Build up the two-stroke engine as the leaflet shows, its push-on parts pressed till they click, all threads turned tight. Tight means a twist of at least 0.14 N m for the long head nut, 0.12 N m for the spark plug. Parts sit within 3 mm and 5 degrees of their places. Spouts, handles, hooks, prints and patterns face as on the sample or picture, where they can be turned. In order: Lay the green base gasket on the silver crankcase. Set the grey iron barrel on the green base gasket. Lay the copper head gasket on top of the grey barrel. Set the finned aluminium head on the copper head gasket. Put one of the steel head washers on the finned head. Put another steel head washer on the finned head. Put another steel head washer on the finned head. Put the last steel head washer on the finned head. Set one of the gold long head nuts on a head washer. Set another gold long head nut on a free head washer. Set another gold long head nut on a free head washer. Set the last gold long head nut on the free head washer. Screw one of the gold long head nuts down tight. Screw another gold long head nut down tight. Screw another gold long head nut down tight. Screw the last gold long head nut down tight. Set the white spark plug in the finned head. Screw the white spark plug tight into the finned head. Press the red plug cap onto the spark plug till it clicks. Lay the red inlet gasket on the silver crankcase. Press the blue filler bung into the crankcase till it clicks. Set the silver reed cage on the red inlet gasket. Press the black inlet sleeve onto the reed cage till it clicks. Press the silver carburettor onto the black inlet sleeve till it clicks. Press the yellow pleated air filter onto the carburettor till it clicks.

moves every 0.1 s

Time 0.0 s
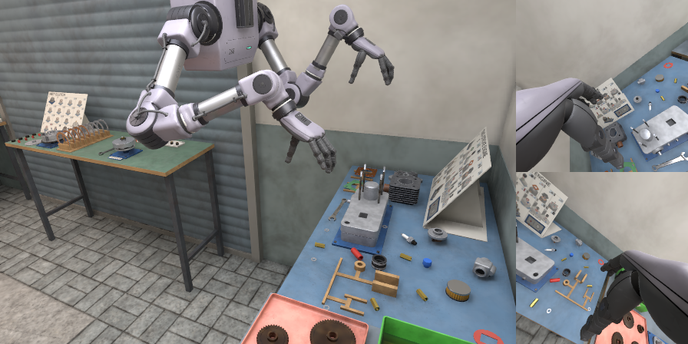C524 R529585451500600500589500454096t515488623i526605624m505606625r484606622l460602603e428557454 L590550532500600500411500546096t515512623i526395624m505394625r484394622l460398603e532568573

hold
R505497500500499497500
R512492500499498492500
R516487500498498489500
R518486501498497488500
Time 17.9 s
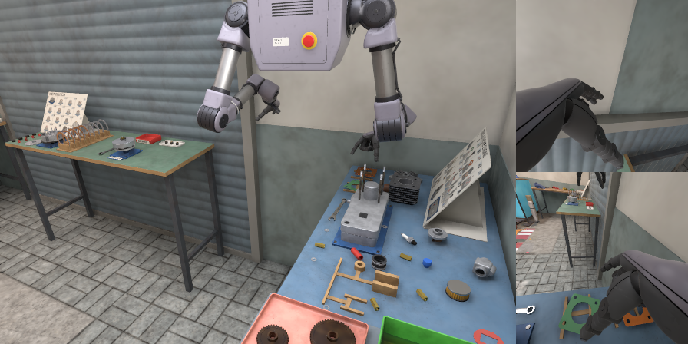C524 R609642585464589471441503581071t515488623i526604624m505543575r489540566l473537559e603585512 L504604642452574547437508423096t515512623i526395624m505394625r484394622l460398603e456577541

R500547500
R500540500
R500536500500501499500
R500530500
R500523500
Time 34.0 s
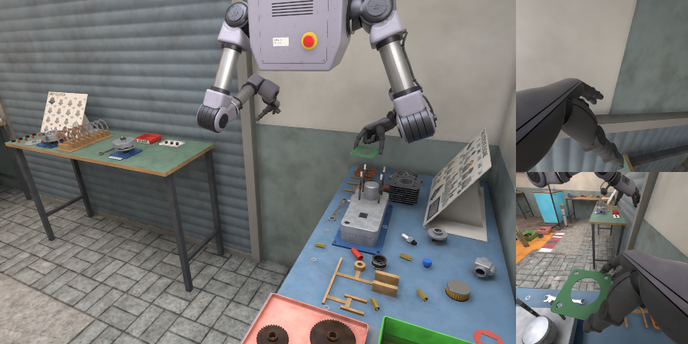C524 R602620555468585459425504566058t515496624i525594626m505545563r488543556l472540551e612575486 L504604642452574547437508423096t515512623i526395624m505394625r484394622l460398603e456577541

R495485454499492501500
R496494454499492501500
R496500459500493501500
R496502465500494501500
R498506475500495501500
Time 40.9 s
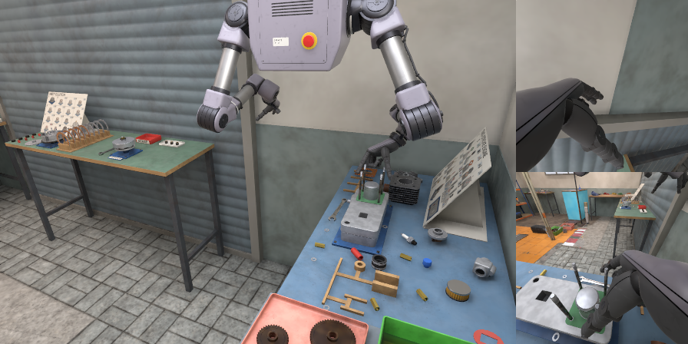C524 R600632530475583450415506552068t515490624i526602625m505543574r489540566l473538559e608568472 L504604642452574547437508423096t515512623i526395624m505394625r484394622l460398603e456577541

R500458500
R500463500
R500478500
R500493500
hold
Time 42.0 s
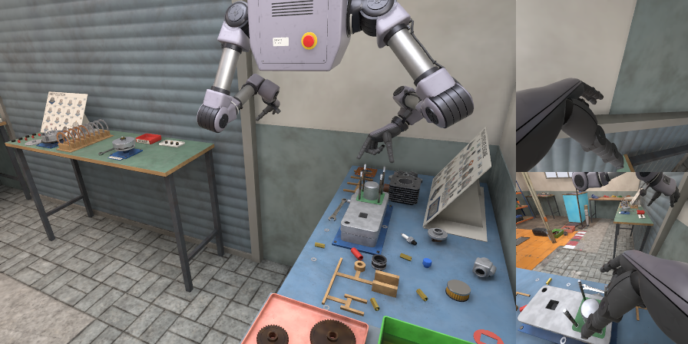C524 R600619530475583450415506553071t515489623i526603625m505547596r489538581l474535566e622558466 L504604642452574547437508423096t515512623i526395624m505394625r484394622l460398603e456577541

Rm500557529r496559543l489557541
Rm500533510r495555519l487563519
Rm500520500r498528501l491542499
Rr499514498l496517494
Rl499505498
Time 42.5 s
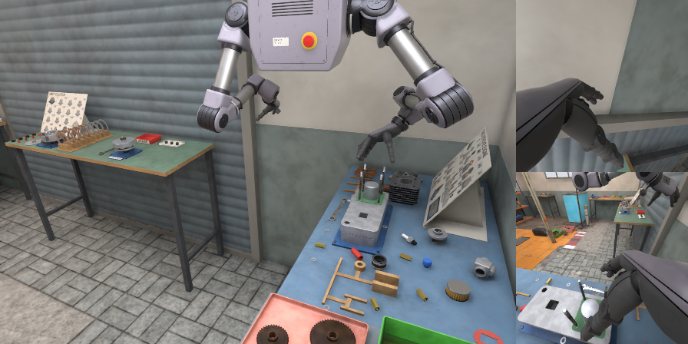C524 R600619530475583450415506553096t515488623i526605625m505605625r484603622l461600604e622558466 L504604642452574547437508423096t515512623i526395624m505394625r484394622l460398603e456577541

Rl499503499
Rt500506501i500498500m500498500r500499500l500500501
R504500502500503499500t500509501i500495501m500494500r500495500l501497502
R509499505500507497500t500512501i499493500m500491500r501492500l501495503
R513501507499510494500t500511500i499493499m500490500r501490500l502493503
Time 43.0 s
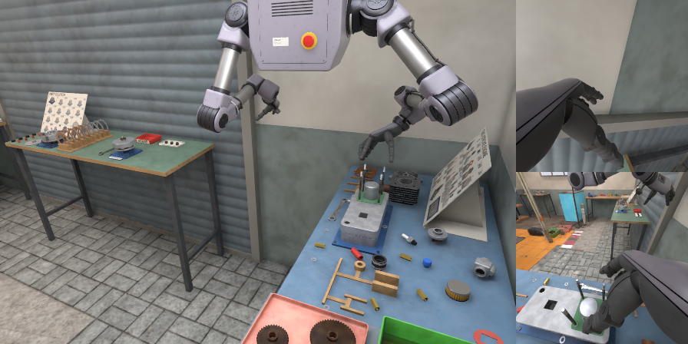C524 R602619531474583451418508557088t515497624i525598627m505601625r484601622l461599605e626555466 L504604642452574547437508423096t515512623i526395624m505394625r484394622l460398603e456577541

R515504509498512493500t500511500i499494499m500490500r501490500l502493503
R516507510498514493500t500511500i499493499m500489500r501489500l501493503
R518509511499515492500t500507500i499492500m500489500r501489500l501494501
R518511510499515492500t500506500i499490500m500490500r501490500
R518512511499516492500i499495500m500495500r500496500l501495500
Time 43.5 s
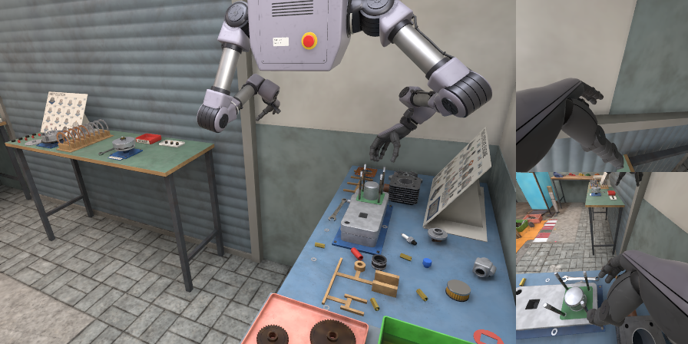C524 R611623536473585455437520575060t515511624i524586625m505584625r486584622l464586609e631551466 L504604642452574547437508423096t515512623i526395624m505394625r484394622l460398603e456577541

R519511512499516492500i500495500m500497500r500497500l501496500
R519511511498515492500t500506500
R518511511498515491500t500500501i500499500l500499500
R517511511499515491500t500499500i500499500l500499500
R518511511499516492500
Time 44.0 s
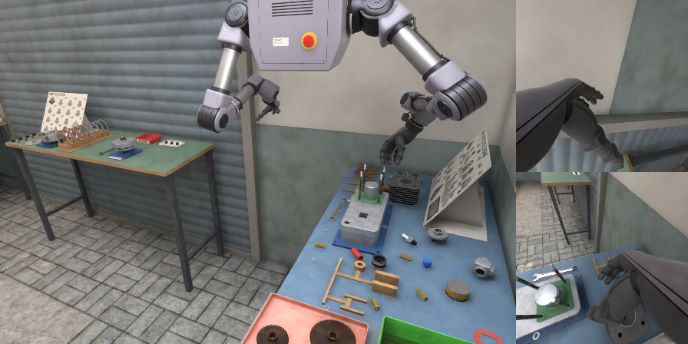C524 R621629543474588460466530589053t515513625i524581625m505581625r486582622l465582609e628553466 L504604642452574547437508423096t515512623i526395624m505394625r484394622l460398603e456577541

R518511511498516492500
R518511511498515491500
R517511512498515491500
R518511511498515492500
R518511511499515492500
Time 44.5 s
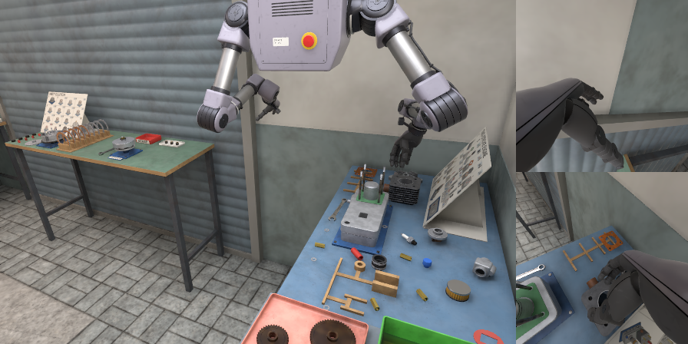C524 R631636549476590464499536593054t515512624i524581625m505581625r486582622l465581609e620562470 L504604642452574547437508423096t515512623i526395624m505394625r484394622l460398603e456577541

R518511511498515491500
R517511512498515491500
R516511512499514492500
R516512510499514492500
R514512509498512493500
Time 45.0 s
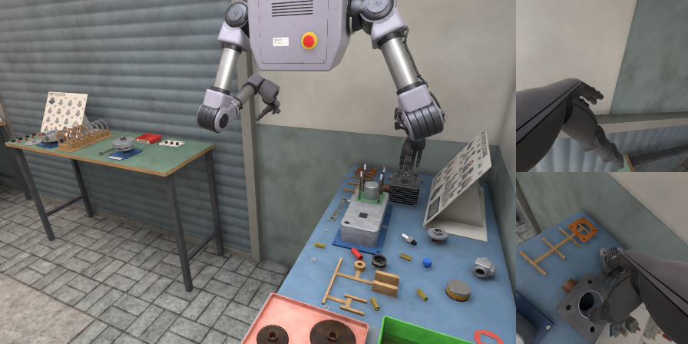C524 R641642556481593468530537588054t515512624i524581625m505581625r486582622l465581609e611571477 L504604642452574547437508423096t515512623i526395624m505394625r484394622l460398603e456577541

R512513508498510494500
R509514506499507496500
R506516503500505497500
R503511502500503498500
hold
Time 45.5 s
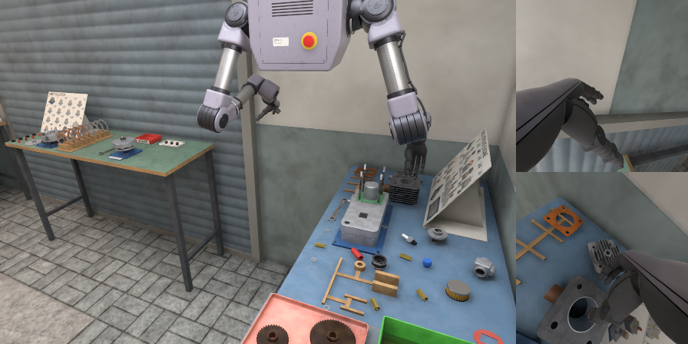C524 R645649558483593469544536583054t515512624i524581625m505581625r486582622l465581609e605576484 L504604642452574547437508423096t515512623i526395624m505394625r484394622l460398603e456577541

hold
R500507500
R499515500
R498518501
R499517500
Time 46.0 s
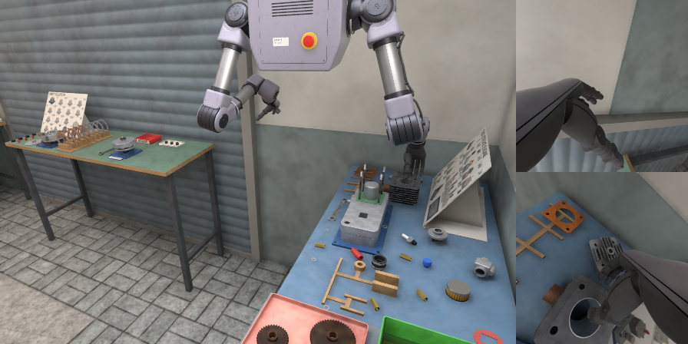C524 R645654559483593469544536583054t515512624i524581625m505581625r486582622l465581609e603578487 L504604642452574547437508423096t515512623i526395624m505394625r484394622l460398603e456577541

R500513500
R500510500
R500506500
hold
hold
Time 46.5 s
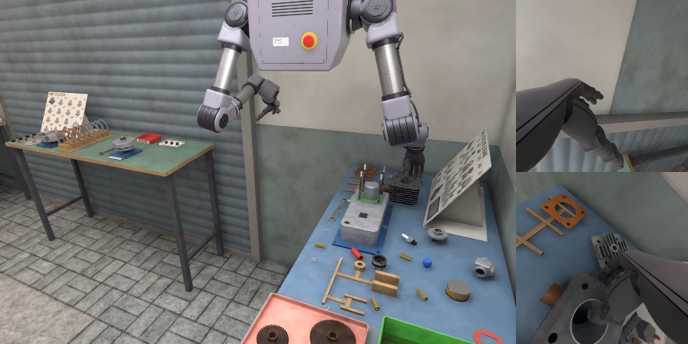C524 R645659559483593469544536583054t515512624i524581625m505581625r486582622l465581609e602579489 L504604642452574547437508423096t515512623i526395624m505394625r484394622l460398603e456577541

hold
Rt500502500i500498500m500498500r500498500l500498500
Rt500505500i500495500m500495500r500495500l501495500
hold
Rt500505500i500495500m500495500r500495500l501495500
Rt500504500i500495500m500495500r500494500l501495500
Rt500504500i500495500m500495500r501494500l501495500
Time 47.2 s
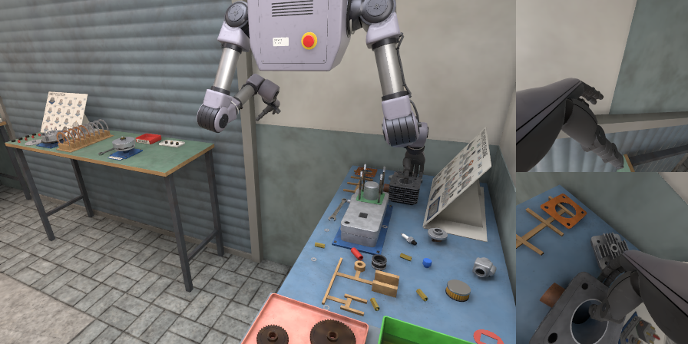C524 R645659559483593469544536583041t515518624i523574625m505575625r487575622l466574609e602579489 L504604642452574547437508423096t515512623i526395624m505394625r484394622l460398603e456577541

Rt500504500i500495500m500495500r501494500l501495500
Rt500504500i500495500m500495500r501494500l501495500
Rt500504500i500495500m500495500r501494500l501495500
Rt500504500i500495500m500495500r501494499l501495500
Rt500504500i500500499m500499500r500498499l501495500
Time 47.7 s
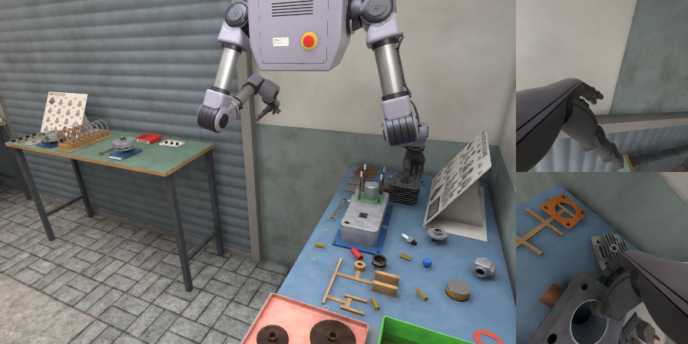C524 R645659559483593469544536583030t515523624i522568626m505568625r487567622l468567609e602579489 L504604642452574547437508423096t515512623i526395624m505394625r484394622l460398603e456577541

Rt501508498i500495498m500498499r500498499l501496500
Rt503529490i499484495m500492497r500496499
Rt505545478i498474491m500486494r500494498
Rt507548474i498472489m500484494r501492498
R500500500499500500500t507548473i498471488m500484494
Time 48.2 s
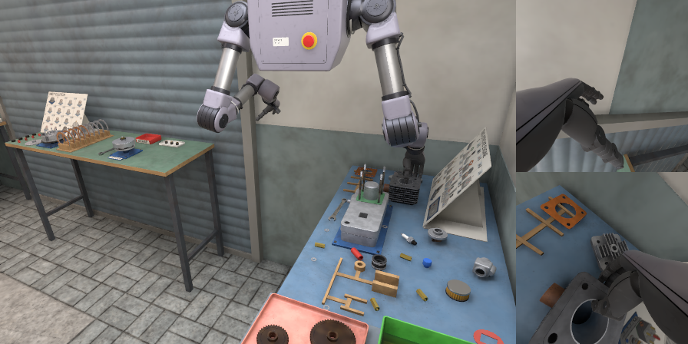C524 R645659559483594469544535583025t515527624i522566625m505567625r488566622l469563609e602579488 L504604642452574547437508423096t515512623i526395624m505394625r484394622l460398603e456577541

Rt507548473l500499500
R500500500499500500500r501492497
Rm500483493
R500499500
R500492500
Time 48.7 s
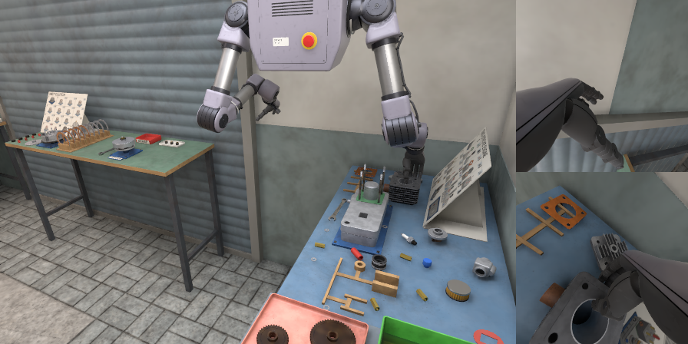C524 R645659558484594470544534583025t515527624i522566625m505567625r488566622l469562609e601579488 L504604642452574547437508423096t515512623i526395624m505394625r484394622l460398603e456577541

R501484501
R505473503498499501500
R510464506498497501500t507548472m500483493r501493498
R514451509498495501500
R515446510498495501500
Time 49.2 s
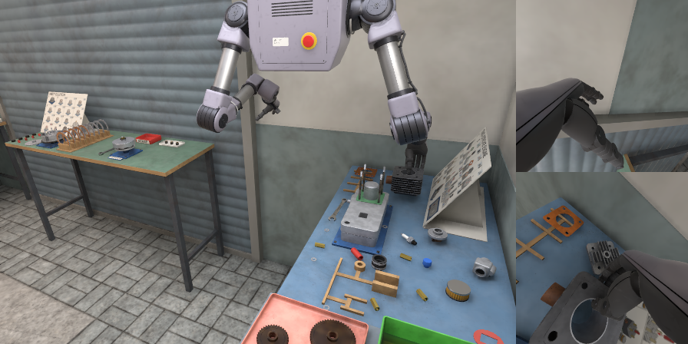C524 R646649559485594469542534584025t515528624i522567625m505568625r488566622l469562609e608575484 L504604642452574547437508423096t515512623i526395624m505394625r484394622l460398603e456577541

R517446511498494501500
R517447510498494501500
R517445510498494501500
R517445509498494501500
R517448509497494501500
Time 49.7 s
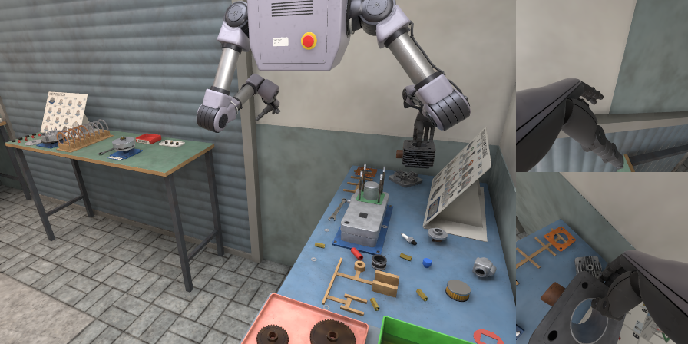C524 R655619564489594468531533589025t515528624i522567625m505568626r488566622l469562609e632561479 L504604642452574547437508423096t515512623i526395624m505394625r484394622l460398603e456577541

R516452508497494501500
R514458507498495501500
R511464506498496501500
R507477504
hold
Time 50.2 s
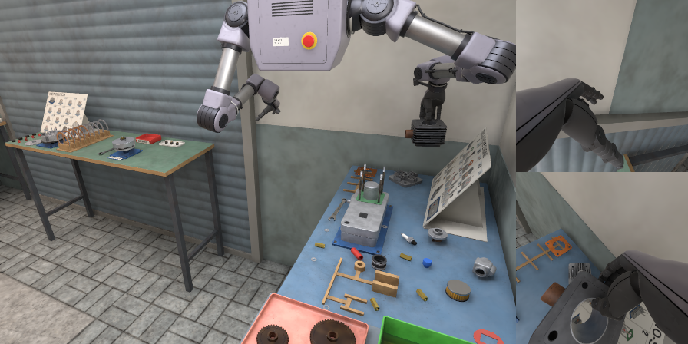C524 R661602568492594467523534591025t515528624i522567625m505568626r488566622l469562609e657533480 L504604641452574547437508423096t515512623i526395624m505394625r484394622l460398603e456577541

hold
hold
R503494500497500501500
R502494500496500501500
B498502498
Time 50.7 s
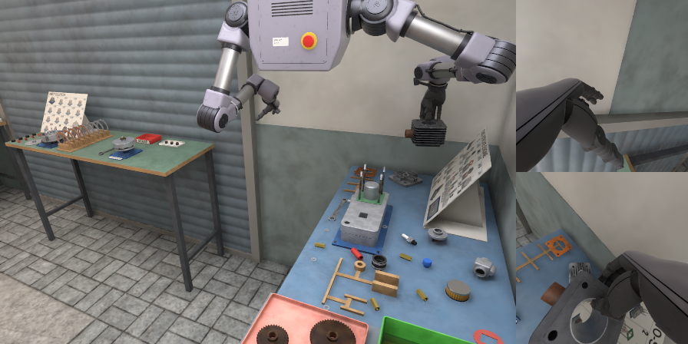C524 R661602568491594466524535591025t515528624i522567625m505568626r488566622l469562609e656535480 L504604641452574547437508423096t515512623i526395624m505394625r484394622l460398603e456577541

B493510494
R501495499497500501500 B486520488
B478530482
B472539476
B468546472
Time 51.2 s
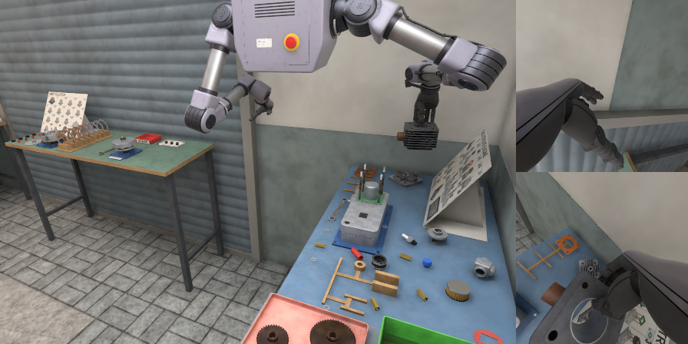C524 R648602558489594466528535589025t515528624i522567625m505568626r487567622l469562609e638536471 L495604640454574550433508426096t515512623i526395624m505394625r484394622l460398603e441577542

R500494500 B466549470
B465551469
B465551469
B467548471
B470543474
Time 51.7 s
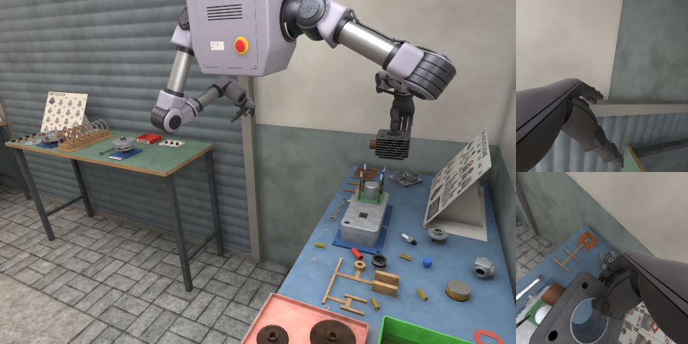C524 R616602539485593468538536585025t515528624i522567625m505568626r487566622l469562609e597536454 L474604638460574555425508434096t515512623i526395624m505394625r484394622l460398603e410577548

B475536478
B481527483
B488517489
hold
hold
